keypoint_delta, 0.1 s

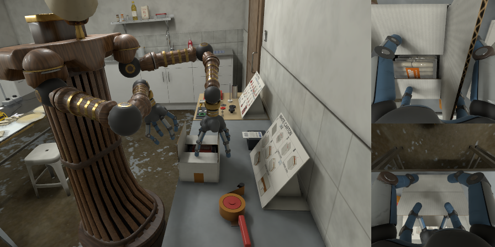R -147 589 1096, 34 94 -5, 76 -24 60, 104, tips 0 -62 179, 61 0 179, 0 62 179, -62 0 178. L 96 651 1059, -1 100 0, 81 1 59, 195, tips 0 109 179, 109 1 179, 0 -109 179, -110 0 179. Base. Camera 1544, -3 43 90, 100 7 0

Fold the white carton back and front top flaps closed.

R504500501497502496504500502t500500500i501500500m500500500r499500500 L499502502502498499503501498t500500500i501499499m500499500r500500499 B500500500
